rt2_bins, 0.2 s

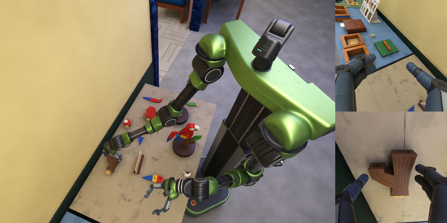R 666 -275 46, 11 12 -99, -72 69 0, 92, tips 0 -55 147, 12 55 148, -12 55 148. L 527 172 396, 86 10 -50, 19 -97 13, 59, tips 0 39 145, 12 -38 147, -12 -38 147. Base. Camera 553 353 1366, -25 -52 -82, -92 40 2

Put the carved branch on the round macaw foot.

0 128 129 120 128 128 128 50 128 122 127 128 133 127 128 133 127 128 128 128 128 128 128 136 128 128 128 128 128 128 128 128 128 128 128 128
